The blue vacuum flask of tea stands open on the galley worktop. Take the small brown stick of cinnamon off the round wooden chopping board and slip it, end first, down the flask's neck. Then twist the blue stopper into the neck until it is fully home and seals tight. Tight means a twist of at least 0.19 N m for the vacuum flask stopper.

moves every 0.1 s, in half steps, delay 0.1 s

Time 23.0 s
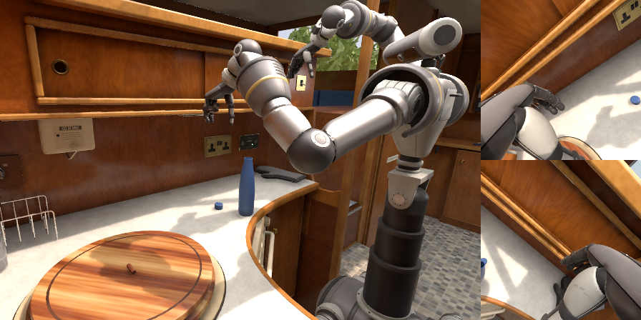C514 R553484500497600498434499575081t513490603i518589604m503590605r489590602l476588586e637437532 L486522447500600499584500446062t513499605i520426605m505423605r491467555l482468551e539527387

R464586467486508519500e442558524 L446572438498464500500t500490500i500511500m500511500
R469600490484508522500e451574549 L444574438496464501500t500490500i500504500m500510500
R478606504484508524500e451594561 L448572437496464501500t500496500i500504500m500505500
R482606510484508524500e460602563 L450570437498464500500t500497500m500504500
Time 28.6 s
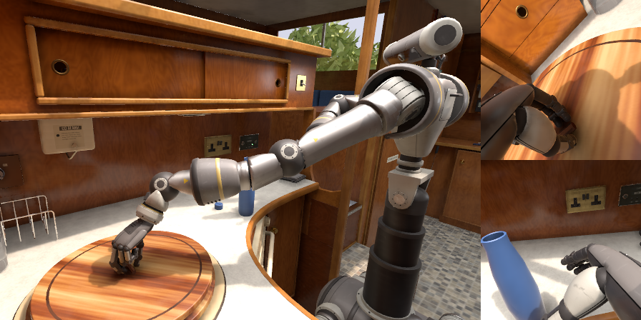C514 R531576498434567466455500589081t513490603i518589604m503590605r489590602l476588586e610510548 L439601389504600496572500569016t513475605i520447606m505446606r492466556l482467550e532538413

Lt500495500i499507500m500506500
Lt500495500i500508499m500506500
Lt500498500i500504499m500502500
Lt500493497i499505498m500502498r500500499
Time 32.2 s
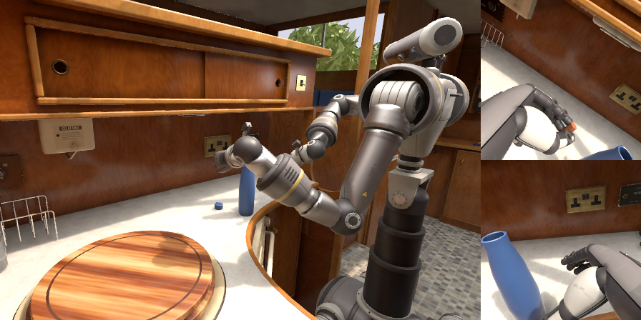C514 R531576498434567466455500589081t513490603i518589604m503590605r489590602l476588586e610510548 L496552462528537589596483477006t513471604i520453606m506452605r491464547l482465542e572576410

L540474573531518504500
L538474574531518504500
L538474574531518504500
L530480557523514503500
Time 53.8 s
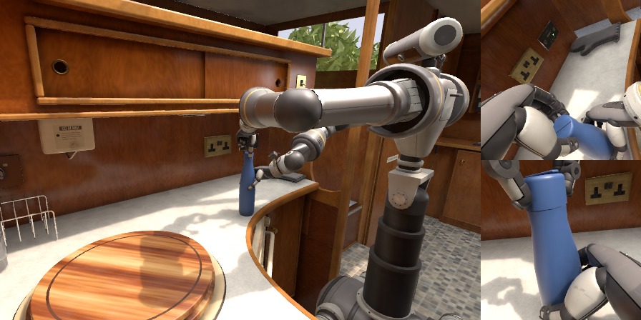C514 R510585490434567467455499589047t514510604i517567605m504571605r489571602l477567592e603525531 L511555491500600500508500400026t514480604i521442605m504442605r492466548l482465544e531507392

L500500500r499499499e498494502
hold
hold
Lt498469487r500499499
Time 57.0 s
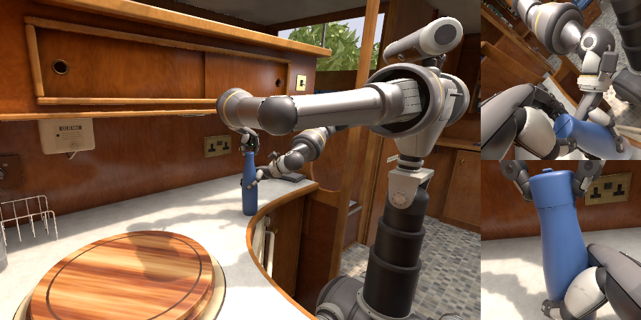C514 R509585489433567467455499590035t515516604i518560604m504568605r490570602l476568591e603525530 L511554492500600501420501439026t512480604i520440606m506441606r492464547l482465542e524512410

Rt493524493r501492499
R497502505t493525492i499494498 L497502495
R490502502m500493498l504495500 L494502493
R486502503t493526492i500495499e502510498 L494502493
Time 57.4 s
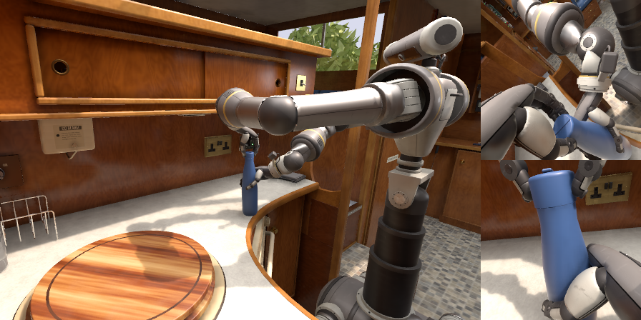C514 R509585489433567468456499590035t514516604i517559604m503567605r491570602l476568591e603525529 L511554492500600501420501439026t512480604i520441605m506442605r492464547l482465542e524512410

R484502503i500497500r500493500l505494500e502512498 Lt496476491i499515495m500513495
R488502502e502508500 L497502496t497491498i500506499m500505499
Lt501500500i500499500m500499500
hold
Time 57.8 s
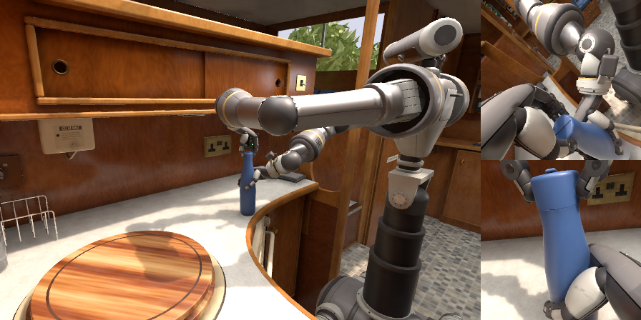C514 R507585489433567468456499590034t512516603i517558604m503567605r491570602l476569591e603526528 L510555491500600501420501439027t512482604i520441605m505442605r492464547l482465542e524512410

Lt499500500i499499500m500498500
Rt497525493r499493499 Li500499500
Rl505493501 Lt500502500i500497500m500498500
Rt498525493 Lt500506500i500494500m501494500r500500501l500500501
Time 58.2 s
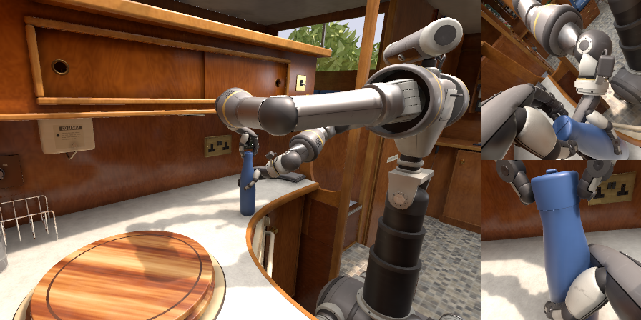C514 R507585489434567467455499589034t511516603i517558604m503567605r490570602l476570591e603526528 L511555491500600501420500440031t512483605i520439605m505439606r492464547l482465542e524512410

Lt501509499i500491500m501490499r500503503l500501502
Rl505494500 Lt501510500i500490500m500489499r500502505l501502505
Rl505495500 Li500492500r500501503l501501503
Li500496500m499497500r500500502l500500502
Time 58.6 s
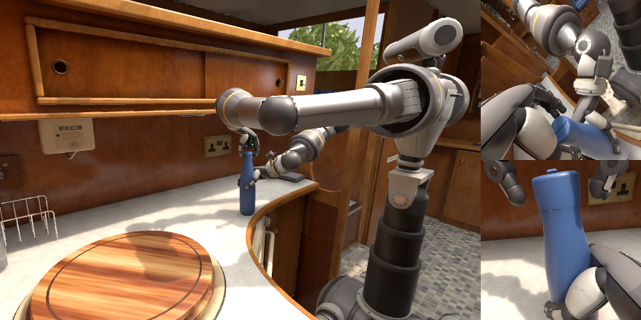C514 R507585489434567467455500589034t511516603i517559604m503567605r490570602l476570591e603526528 L511555491500600501420500440051t512492604i520429606m506429605r492466550l482467546e524512410

Li500499500r500499503l500500501
hold
L498500500500494500500r500499503l500500501
L498500500500458500500r500500502l500500501
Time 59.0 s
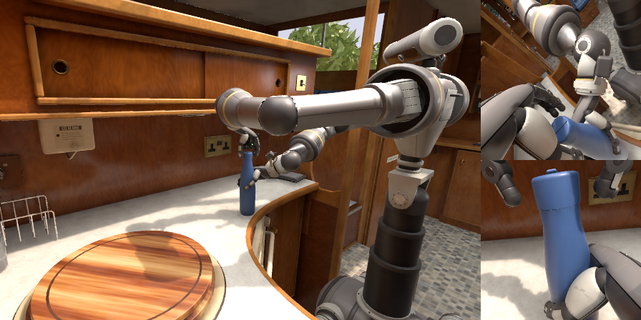C514 R507585489434567467455500589034t511516603i517559604m503567605r490570602l477570591e603526528 L510555491500600501420500440055t513494605i520427606m505427605r492465553l482467547e524512410

Rt499525493 L500500498500416498500l500500501
L500500498500402498500l500500501
L500500500500404498500r500501501l501500501
L500500502500410498500l501500501
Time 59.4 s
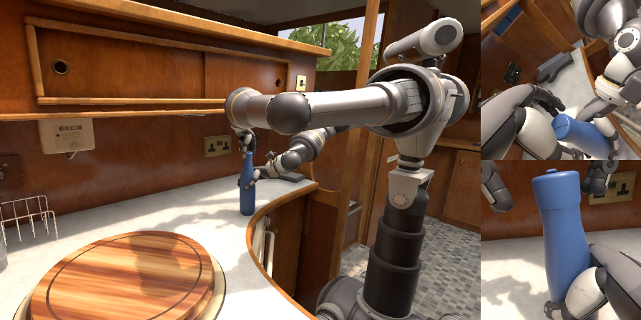C514 R507585489434567467455500589034t512516603i517559604m503567605r490570602l477570591e603526528 L510555491500600500469500405055t513494605i520427606m505427605r492466555l482467548e528509399

L500500500500416500500
L500500500502420500500l500500501
Rt500525493r499492499 L500500500502420498500
L498500500500420498500e496498509
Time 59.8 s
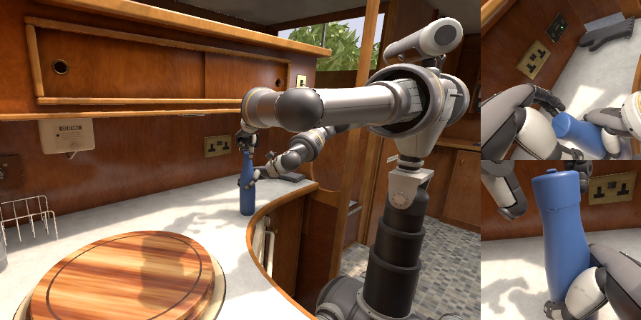C514 R507585489434567467455500589034t512517603i517559604m503567605r490570602l477570591e603526528 L511555491501600500531500405055t513494605i520427606m505427605r492466556l482467549e532507392

L496500503500428500500
L498498502502458500500
hold
L498500498
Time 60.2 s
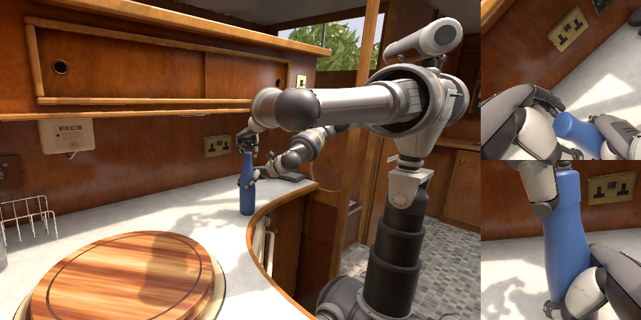C514 R507585489434567467455500589034t512517603i517559604m503567605r490570602l477570591e603526528 L511554491501600501567500426055t513494605i520427606m505427605r492466556l482467550e531507393

hold
hold
L497502505497500496500
L493502507495500495500t500498500i500502500m500502500
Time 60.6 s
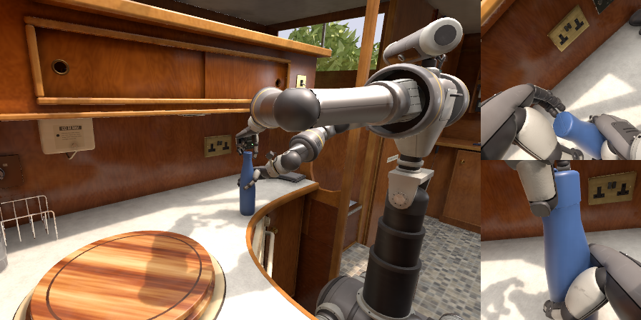C514 R507585489434567467455500589034t512517603i517559604m503567605r490570602l477570591e603526528 L510554491502600501567500426055t513494605i520427606m505427605r492466556l482467550e531507393

Lt500494500i500505500m500506500
L498500502t500491500i500508500m500509500
Lt500489500i500510500m500511500
Rt500525494l503494501 Lt500489500i500511500m500511500
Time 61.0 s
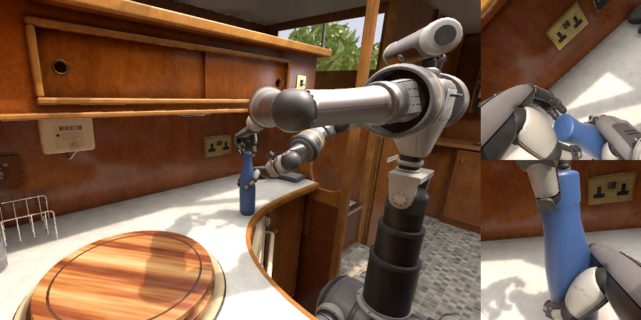C514 R507585489434567467455499589034t512517603i517559604m503567605r490570602l477570591e603526528 L510555492504600499567497426042t513488605i520433606m505434605r492466556l482467550e530508395

Lt500490500i500511500m500511500
Lt500490500i500511500m500511500
Lt500493498i499504499m500502499r500500499
L500502500t502480494i499509497m500506496r500500498l500500498
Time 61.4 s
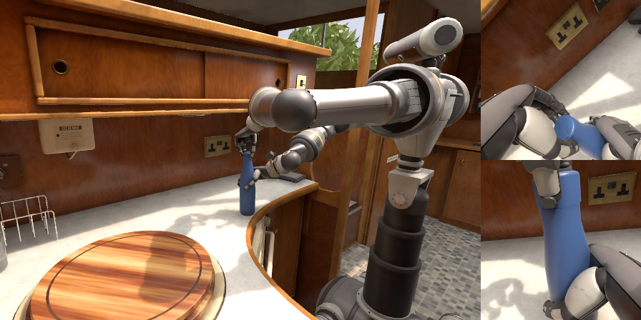C514 R507585489434567467455499589034t513517604i517559604m503567605r490570602l476570592e603526528 L510554492503600499567497426028t513483606i520442607m505443606r492466556l482467550e530508395

Rt500525493l504495500 Lt503468487i498514494m500512493r500500497
L500502500500504500500i498516495m500514494l501500498
L500500500500516500500t504468487i497519494m500516494r500500498l501499498
L498500500502528500500r500500498
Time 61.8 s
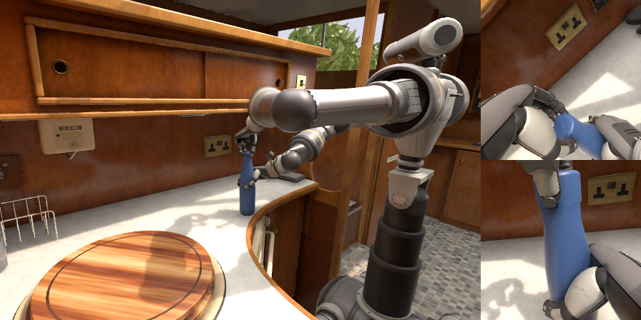C514 R507585490434567467455499589034t513517603i517559604m503568605r490570602l477570592e603526528 L510555492503600499565497424026t513480604i520440605m505442605r492467553l482467548e530508395

L498500500502532500500r500500498l500500498
L500500500502532500500t500469487r500500498l500500498
L500500500502532500500
L500500500502532500500t496469487r500500498l500500498
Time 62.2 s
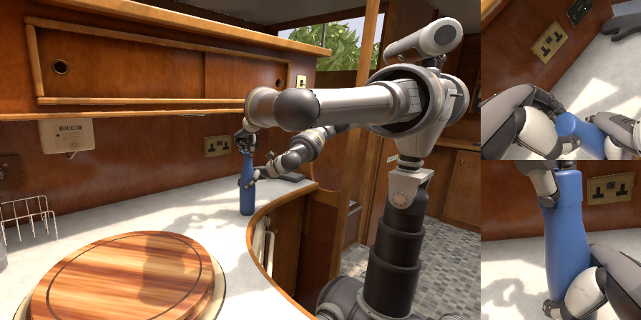C514 R507585490433567467455499589034t514517603i517559604m503568605r490570602l477570592e603526528 L509555492503600499545498411025t519480604i519440606m505444605r492467551l482466545e531507393

L502500502502534500500
L502500502500530500500t492469487r500499498l500499498
hold
Rt497524493m501492499r499493499 L502500500500506498500t488469488i499521494m500512495
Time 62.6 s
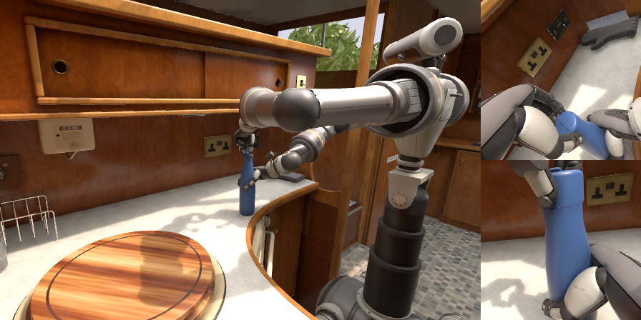C514 R507585490433567468456499590034t515517603i517559604m504568605r489570602l477570592e603527528 L509555492502600499526499403024t522479604i519440606m504445605r492466549l482466543e531507393

hold
Lt487469487r500499499
Lt493479493i500514497m501508497
Lt498495499i500504499m501502499r499500500
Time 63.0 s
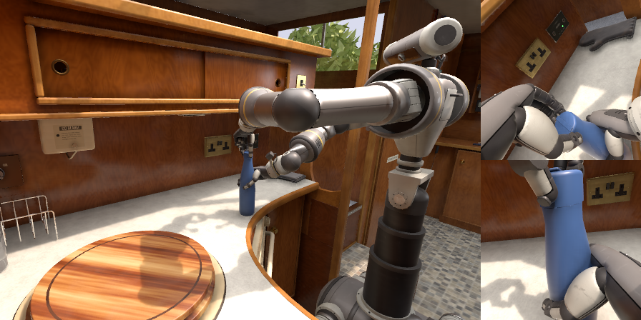C514 R507585490433567468456499590033t515517603i517559604m505566605r489570602l477570592e603527528 L509555492503600499525499403024t521479604i519439606m503445605r492465548l482465543e531507393

Rt495523494i501496500 Lt501501500i500500499m501500500r500501501
Lt500501500i500499500m500499500
Lt499501500m500499500
Li500499500m500498500
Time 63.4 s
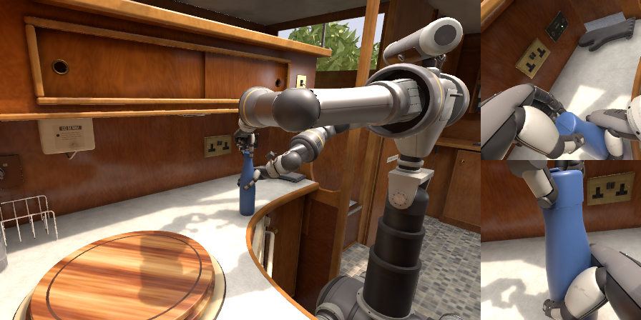C514 R507585489433566467455499589033t513517603i518559605m505566605r489570602l477570591e603527528 L510555492503600499524499403028t523481604i519438606m503444605r492466548l482465543e531507393

Lt499503500i500497500m500496500
Lt495507500i500494500m501491500r500500502l500500502
Lt492511500i500491500m501486500r500499504l500501502
Lt493511500i501490500m502487500r500500504l500502505
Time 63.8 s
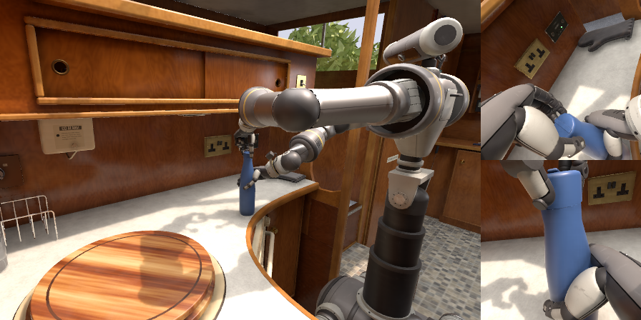C514 R507585489433567467455499589033t513517603i518559605m505566605r489570602l477570591e603527528 L510555492503600499524498403038t520486604i519433606m504437605r492466549l482465544e531507393

Lt495509500i501491499m501490500l500501503
Lt497505500i501495499m501495500
Li500499500r500500502l500500501
Li500501500r500500503l501500503
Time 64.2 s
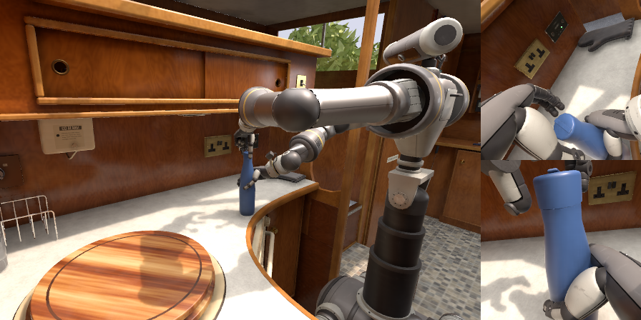C514 R507585489433567467455500589033t513517603i518559605m505566605r489570602l477570591e603526528 L510555492503600499524498403059t514496604i520424605m505425605r492466553l482467547e531507393

Rt498516497i500498500m499496499r500495500l502496500 L500492500t499502500i500499500m500498500
Rt499504500i500499500m500499500r500499500l501499500 L500472500i500499500
Rt500499500i500501500m500501500r500501500l500501500 L497454496
L493446487
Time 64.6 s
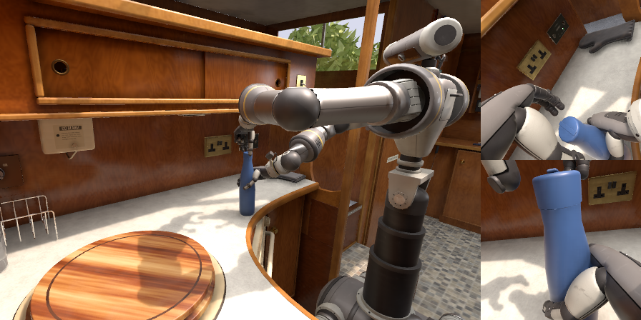C514 R507585489433567467455500589036t513515604i518560605m505567605r489571602l476571591e603526528 L510551492503600499524498403062t513498604i520423605m505424605r492466556l483467550e531507393

Ri500501500m500501500r500501500 L488448472
Rt500501500i500501500m500501500r500501500 L480456453
Rt499498500i500504500m500504500r500504500l501504500 L476464442
Rt499493500i500512500m499508499r500507500l501506499 L475466438
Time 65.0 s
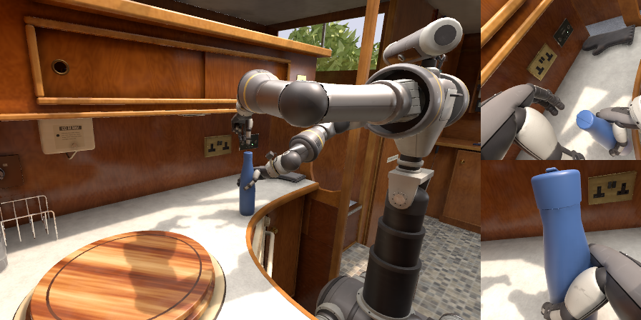C514 R507585489434567467455500589039t514513604i518561605m505569605r489572602l477572591e603526528 L506540484503600499524498403062t513498604i520423605m505423605r492466556l483467550e533504389

Rt499487500i499517500m499510500r501509500l500508498 L472466436
Rt499483500i499516500m499511500r501510500l500508497 L472464436
R504498501t500486500i500511500m499510500r501510500l500508496 L476470446
R516496507t500490500i500508500m499511500r500506500l500508496 L488484470
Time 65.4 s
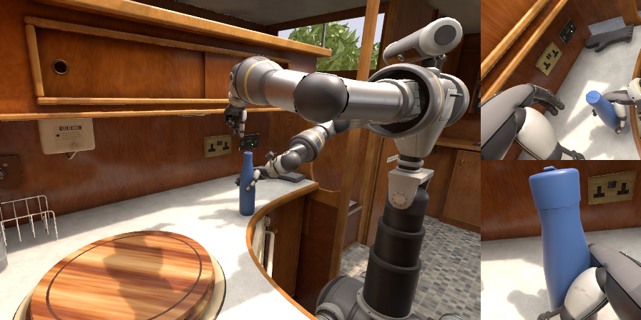C514 R507585489434567466455500589068t512499604i517579605m504580605r489583602l477581589e603527528 L500532470503600499524499403062t513498604i520423605m505423605r492466556l483467550e539500380

R526496515t500493499i500508499r500504500e506482527 L496496493
R528494519r500503500l500502499e506476529
R530492516l500501500e508476529
R536488517i500502500e511472534
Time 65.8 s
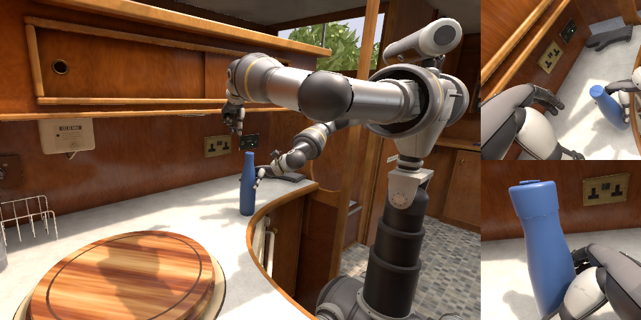C514 R512584492434567466455500589081t512490603i518588604m503589605r489590602l477587586e604523533 L499531468503600499524498403062t513498604i520423605m505423605r492466556l483467550e540500379

R543484520e514468538
R548480523e516466540
R551476520e519462541 L500500500
R558470515e521460541
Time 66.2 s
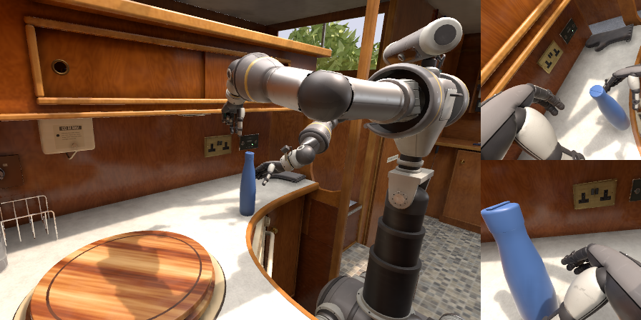C514 R522580497434567467455500589081t512490603i518590604m503589605r489590602l477587586e607517542 L500531468503600499524498403062t513498604i520423605m505423605r492466556l483467550e540500379

R555470509e519464535
R532482506
hold
hold
